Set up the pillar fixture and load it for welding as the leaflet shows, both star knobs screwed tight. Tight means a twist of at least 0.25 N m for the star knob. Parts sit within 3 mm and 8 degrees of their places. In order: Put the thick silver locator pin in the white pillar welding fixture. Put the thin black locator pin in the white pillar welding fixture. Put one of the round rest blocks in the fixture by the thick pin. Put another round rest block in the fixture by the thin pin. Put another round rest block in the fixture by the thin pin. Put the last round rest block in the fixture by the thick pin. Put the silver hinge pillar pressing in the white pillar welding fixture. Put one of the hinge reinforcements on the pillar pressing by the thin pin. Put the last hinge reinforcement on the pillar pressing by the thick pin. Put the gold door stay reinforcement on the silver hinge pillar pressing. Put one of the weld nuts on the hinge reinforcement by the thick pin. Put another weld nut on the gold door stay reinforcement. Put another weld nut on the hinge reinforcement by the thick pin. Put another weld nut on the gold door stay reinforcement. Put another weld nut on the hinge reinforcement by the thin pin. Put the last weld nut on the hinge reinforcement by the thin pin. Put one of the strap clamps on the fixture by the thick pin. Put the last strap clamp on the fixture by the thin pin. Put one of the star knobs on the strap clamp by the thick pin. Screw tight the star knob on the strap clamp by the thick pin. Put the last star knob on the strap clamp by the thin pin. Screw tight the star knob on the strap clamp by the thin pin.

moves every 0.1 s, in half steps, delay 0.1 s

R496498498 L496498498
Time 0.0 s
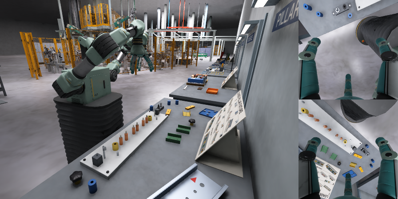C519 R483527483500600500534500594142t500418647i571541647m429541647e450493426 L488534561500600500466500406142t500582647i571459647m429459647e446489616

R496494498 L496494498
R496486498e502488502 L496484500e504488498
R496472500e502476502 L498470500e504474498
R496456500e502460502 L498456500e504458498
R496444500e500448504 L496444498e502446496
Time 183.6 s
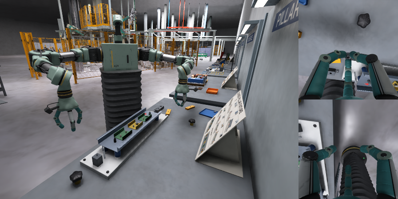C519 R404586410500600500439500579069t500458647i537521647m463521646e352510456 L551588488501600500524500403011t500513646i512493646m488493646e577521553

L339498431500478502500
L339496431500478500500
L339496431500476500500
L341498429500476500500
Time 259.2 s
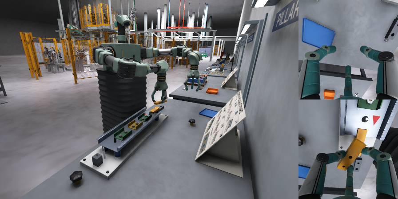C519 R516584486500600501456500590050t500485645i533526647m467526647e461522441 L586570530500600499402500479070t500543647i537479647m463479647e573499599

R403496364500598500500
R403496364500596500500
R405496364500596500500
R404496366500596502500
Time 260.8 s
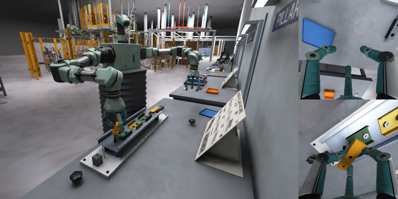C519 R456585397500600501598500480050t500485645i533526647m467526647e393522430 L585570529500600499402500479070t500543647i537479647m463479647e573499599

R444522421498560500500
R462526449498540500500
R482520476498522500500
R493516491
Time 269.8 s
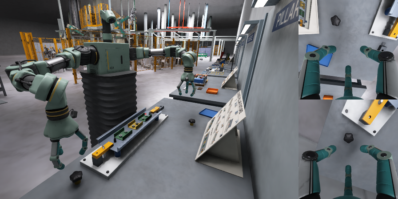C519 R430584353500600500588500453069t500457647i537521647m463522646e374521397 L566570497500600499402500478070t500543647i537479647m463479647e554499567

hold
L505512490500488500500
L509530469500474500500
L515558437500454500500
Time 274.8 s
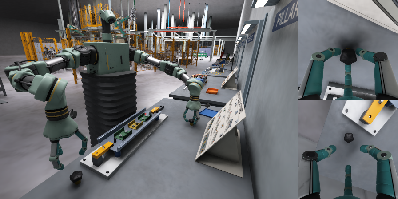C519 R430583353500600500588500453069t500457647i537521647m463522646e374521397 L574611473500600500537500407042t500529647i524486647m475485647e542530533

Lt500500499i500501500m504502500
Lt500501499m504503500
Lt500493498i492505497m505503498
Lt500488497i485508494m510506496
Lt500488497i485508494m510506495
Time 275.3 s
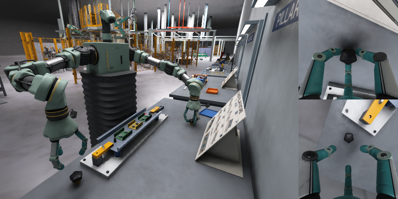C519 R430583353500600500588500453069t500457647i537521647m463522646e374521397 L574611473500600500537500407038t500527647i523486647m477487647e542530533

Lm511506495
Li487510494
hold
hold
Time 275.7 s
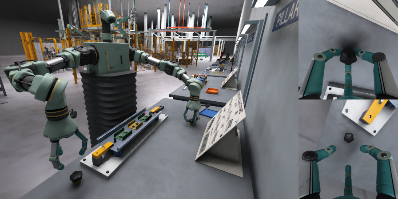C519 R430583353500600500588500453069t500457647i537521647m463522646e374521397 L574611473500600500537500407038t500527647i523486647m477487646e542530533

L498474506
L494448506500496500500
L479412510500480500500
L458396519500460500500e530452549
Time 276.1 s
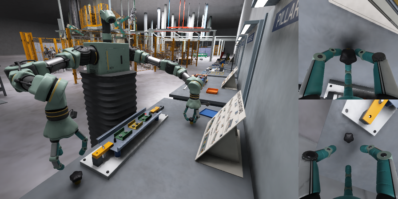C519 R430583353500600500588500453069t500457647i537521647m463522646e374521397 L573605473500600500539500408038t500527647i523486647m477487646e545527535

L434406527500438500500t500488496i486510493m512506495
L415430533500422500500t500487495i484511492m514507494
L407456537500412500500t500485494i482512491m515508493
L403470538500408502500
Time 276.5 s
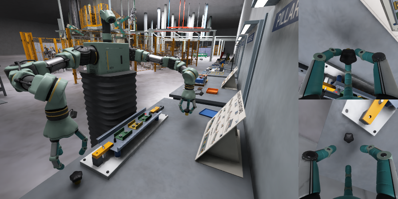C519 R430583353500600500588500453069t500457647i537521647m463522646e374521397 L561592477501600500571500430037t500527647i523486647m478487646e549522546

L403476538500406502500
L403478536500406502500i483513492
L403478538500406500500
L403478538500406500500
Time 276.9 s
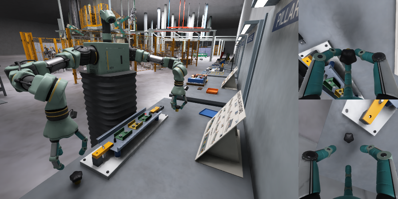C519 R430583353500600500588500453069t500457647i537521647m463522646e374521397 L545589483500600500597500476037t500527647i523486647m478487646e550525553

L403478538500406500500
L403478538500408502500
L405478539500408502500
L405478539500408502500
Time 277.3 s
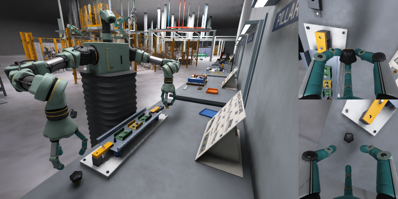C519 R430583353500600500588500453069t500457647i537521647m463522646e374521397 L529585489500600500596500528037t500527647i523486647m478487646e550529556

L405484537500408502500
L411490535500414500500e489530487
L428502528500430500500e491520485
L448510522502450500500e495510488
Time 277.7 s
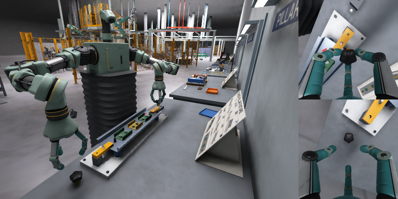C519 R430583353500600500588500453069t500457647i537521647m463522646e374521397 L514584494501600500572500570037t500527647i523486647m478487646e548534555

L471516514500472502500e496508496
L487514509500486502500
L496510506
hold
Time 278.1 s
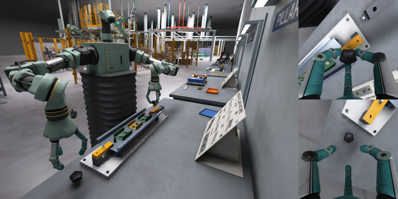C519 R430583353500600500588500453069t500457647i537521647m463522646e374521397 L510586495500600500562500579037t500527647i523486647m478487646e548536555

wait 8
L500498502
hold
hold
L502500504
L502504504
L504508506
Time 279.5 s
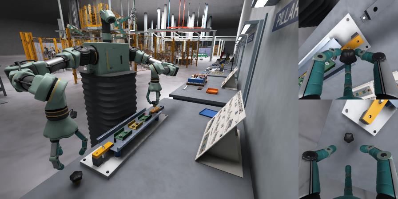C519 R430583353500600500588500453069t500457647i537521647m463522646e374521397 L511587495500600500562500579037t500527647i523486647m478487646e547536555

L502512506
L502512506
L500512504
L500512502
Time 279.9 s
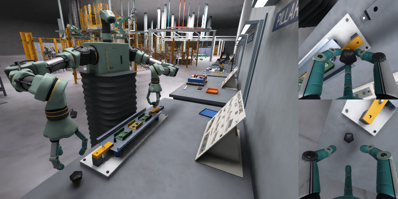C519 R430583353500600500588500453069t500457647i537521647m463522646e374521397 L511589496500600500562500579037t500527647i523486647m478487646e547537556

L500512502
L500510502
hold
hold
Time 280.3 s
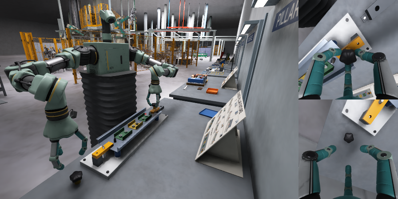C519 R430583353500600500588500453069t500457647i537521647m463522646e374521397 L511591496500600500562500579037t500527646i523486647m478487646e547538556

L502504502500544500500
L500504502500588500500
L500504502500624500500
L500502502500636500500
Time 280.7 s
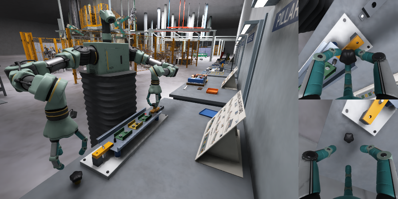C519 R430583353500600500588500453069t500457647i537521647m463522646e375521397 L511591496500600500581500559037t500526646i523486647m478487646e548535555

L500502504500638500500t501486495i483514491m513509494
L502502504500640500500
L502502504498640500500
L502502502498640500500
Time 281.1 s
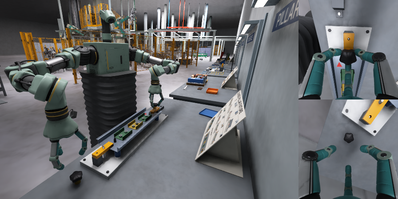C519 R430583353500600500588500453069t500457647i537521647m463522646e375521397 L511591496500600501599500486037t500526646i523486647m478487646e550526554

L502502502500640500500
L502502502500640500500
L502502502500640500500
L502502502500638500500
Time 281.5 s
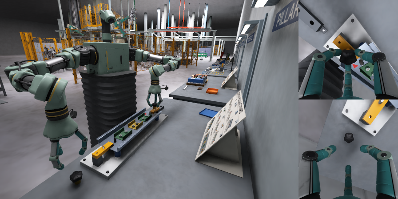C519 R430583353500600500588500453069t500457647i537521647m463522646e375521397 L511591496500600500560500420037t500526646i522486647m477487646e551518552

L502502502500638500500
L502502502500638500500
L502502502500640500500t501487495m515507494
L502502502500640500500
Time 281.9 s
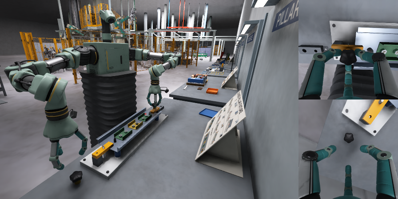C519 R430583353500600500588500453069t500457647i537521647m463522646e375521397 L511591496500600500476500403037t500526646i522486647m477487646e551511549

L502502502500640500500
L502502502500640500500
L502502502500640500500
L502502502500640500500
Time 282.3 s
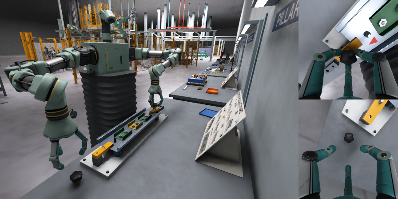C519 R430583353500600500588500453069t500457647i537521647m463522646e375521397 L511591496500600500420500440037t500527646i522486646m477487646e551504546

L502502502500640500500
L502502502500640500500t501486495i485515491m515506494e488456473
L502502502500640500500
L502502502500638498500
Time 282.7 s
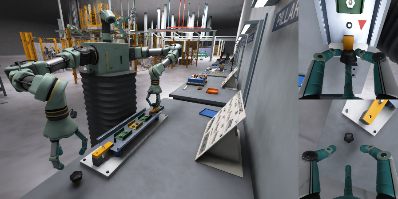C519 R430583353500600500588500453069t500457647i537521647m463522646e375521397 L511591496500600500401500515037t500527646i522486646m477487646e549496543

L500502502500638498500
L502502502500632498500e490478479
L502502502500596500500
L502502502500554500500
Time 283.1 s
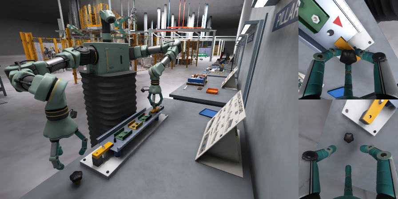C519 R430583353500600500588500453069t500457647i537521647m463522646e374521397 L511591496500600500444500583037t500527646i523487646m478487646e548491540

hold
hold
hold
L500498502
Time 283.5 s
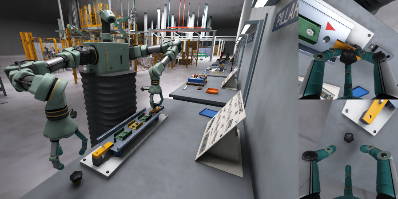C519 R430583353500600500588500453069t500457647i537521647m463522646e374521397 L511591496500600500451500587037t500527647i523487646m478487646e548491539

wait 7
Lt501486495i484513492m512506495
Lt500493498i492507497m506503498
Lt500501500i500500501m500499500
Lt500502500i501499500m499499500
Lt500502500i502499500m498499500
Lt500503500i503498499m497498500
Lt500508499i508495499m493496500
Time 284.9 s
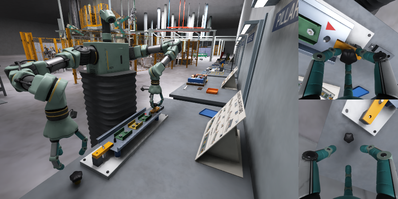C519 R430583353500600500588500453069t500457647i537521647m463522646e374521397 L511591496500600500451500587043t500531647i525485647m475486646e547491539

Lt500514499i513493499m487493500
Lt500511500i511494500m489493500
hold
hold
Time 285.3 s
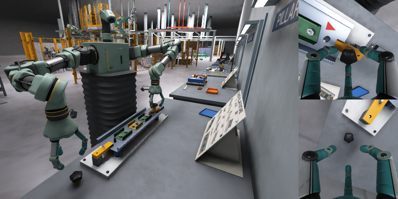C519 R430583353500600500588500453069t500457647i537521647m463522646e374521397 L511591496500600500451500587069t500543646i537479646m464479646e547491539

L508498501
L523500494
L543502487500490500500
L562502483500476500500
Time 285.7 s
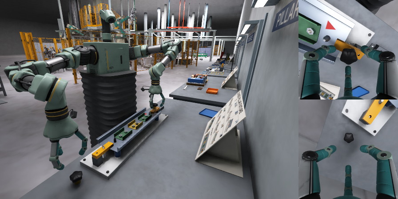C519 R430583353500600500588500453069t500457647i537521647m463522646e374521397 L514591495500600500450500587072t500544647i538478646m463478646e548491540

L568500477500464500500
L563498471500456500500
L543498461498454500500
L520496453498452500500t500496499
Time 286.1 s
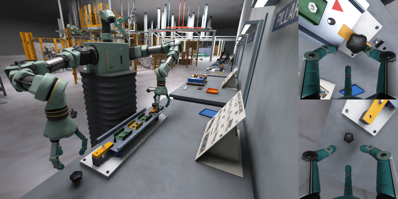C519 R430583353500600500588500453069t500457647i537521647m463522646e374521397 L525592491500600501432499574074t500547647i538478646m463478646e549492542

L492496453498452500500t500495499
L465498463500452500500t500498500
L447498486500452498500
L439500513500452498500t500505501
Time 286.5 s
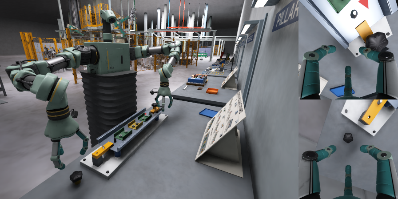C519 R431584353500600500588500453069t500457647i537521647m463522646e374521397 L523592484500600500416500554067t500538646i538478646m463478646e547494538

L445498542500452498500t500507501
L459500567500452500500t500508501
L484500581500452500500t500507501
L505500587500452500500t500505500
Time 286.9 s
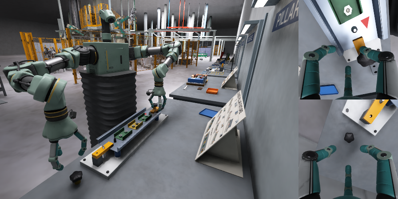C519 R430583353500600500588500453069t500457647i537521647m463522646e374521397 L515592491500600500404500529073t500546647i538478646m463478646e549496541

L528500578500454500500t500502500
L547500564500454500500t500499500
L555500539500454500500t500497500
L559498515500454500500t500495500
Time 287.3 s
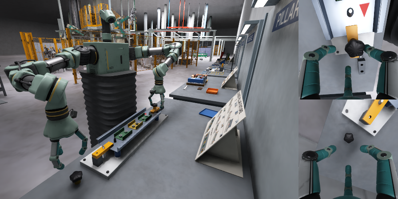C519 R430583353500600500588500453069t500457647i537521647m463522646e374521397 L520592501500600500400500506076t500551647i538478646m463478646e552497554

L549498490500452500500t500493500
L537496467498452498500t500492500
L512496449498450498500t500494499
L482498448500450498500t500501500
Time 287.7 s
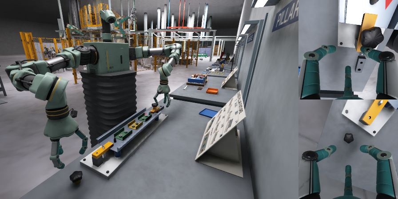C519 R431583354500600500588500453069t500457647i537521647m463522646e375521397 L529592500500600500403500476068t500539646i538478646m463478646e553499556

L455498462500452498500
L435498485500452498500t500506501
L425498512500454500500t500507501
L427498536500454500500
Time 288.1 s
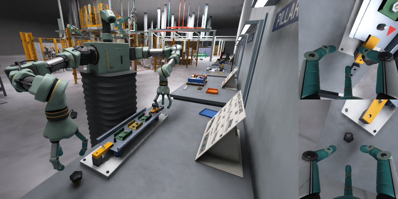C519 R430584352500600500588500453069t500457647i537521647m463522646e374521397 L522592494500600501411501454070t500541646i538478646m463478646e552501549

L441498559500454500500t500504500
L458498573500454500500
L482500577500454500500
L504500573500452500500t500497500
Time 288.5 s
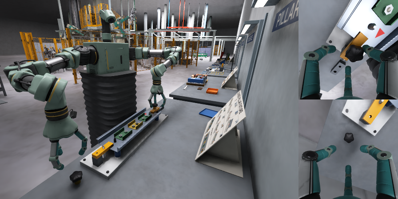C519 R430583353500600500588500453069t500457647i537521647m463522646e374521397 L513592502500600500427501432075t500549647i538478646m463478646e553505554

L525500558500452500500t500495500
L541498539500452500500t500493500
L545498518500462500500t500491499
L538498501498474498500t500492499
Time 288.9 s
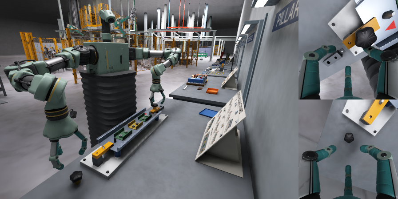C519 R430583353500600500588500453069t500457647i537521647m463522646e375521397 L515592513499600501446500416072t500545647i538478646m463478646e554506566

L518500495t500499500
Lt500502501
Lt500504501
Lt500505501
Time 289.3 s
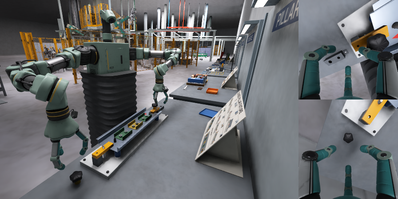C519 R431584353500600500588500453069t500457647i537521647m463522646e375521397 L519592512500600500453500412068t500538646i538478646m463478646e554507567

L500498498500496500500t500507501
L507498485500484500500t500508501e499496482
L513498469500470500500t500508501e498504474
L504498452500460500500t500509501e496508454
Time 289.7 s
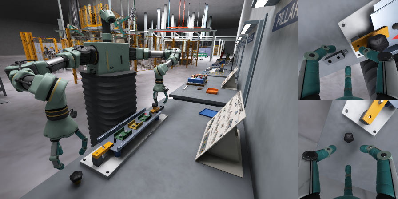C519 R430583353500600500588500453069t500457647i537521647m463522646e374521397 L520592511500600500457500410068t500539646i538478646m463478646e554506566

L487498443500454500500t500510501e494520443
L458498445500454500500t500511500
L437498457500454500500t500509500
L422498478500454500500
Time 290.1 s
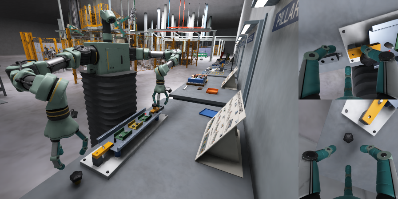C519 R431583353500600500588500453069t500457647i537521647m463522646e374521397 L518592503499600500482500402074t500548647i538478646m463478646e553510557

L422498502500454500500t500497500
L428498526500454500500t500494500
L442498544500454500500
L463498555500454500500t500497500
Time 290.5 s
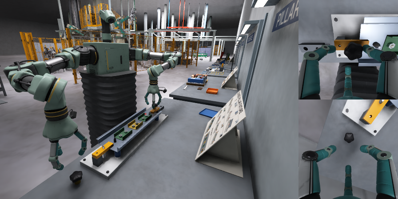C519 R430583353500600500588500453069t500457647i537521647m463522646e374521397 L504592503500600500511500401074t500548647i538478646m463478646e552515552

L485500559500452500500t500495499
L512500555500452500500t500494499
L535500541500450498500t500493499
L555500514500448500500t500497500
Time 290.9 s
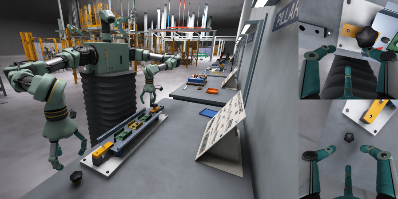C519 R429583353501600500588500453069t500457647i537521647m463522646e374521397 L501592510500600500532500405069t500541646i538478646m463478646e552518560

L555502486500448500500t500503501
L542500457500450500500t500505501
L521498437500452500500t500508501
L494498427500454500500t500508501
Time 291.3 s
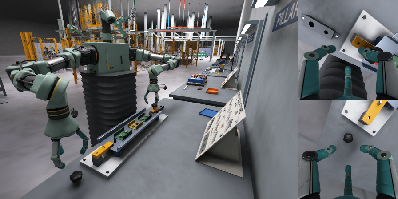C519 R431583353500600500588500453069t500457647i537521647m463522646e375521397 L510593509500600500558500419068t500538646i538478646m463478646e552520562

L472496428500454500500t500507501
L449498438500454500500t500505501
L435498457500454500500
L431498480500454500500t500499500
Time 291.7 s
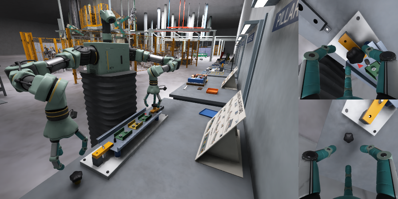C519 R430583353500600500588500453069t500457647i537521647m463522646e374521397 L505592497500600500578500437074t500548647i538478646m463478646e550524549

L435498505500454500500t500497499
L450498526500454500500t500496499
L464500543500454500500t500494499
L492500552500452500500t500493499
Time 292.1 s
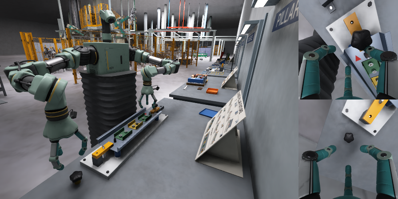C519 R430584353500600500588500453069t500457647i537521647m463522646e374521397 L494592496500600499592500460072t500545646i538478646m463478646e547530544

R500494506 L520500554502448500500
L547500536500448500500t500502501
L561500511500450500500t500506501
L564500479500452500500t500508502e508498531
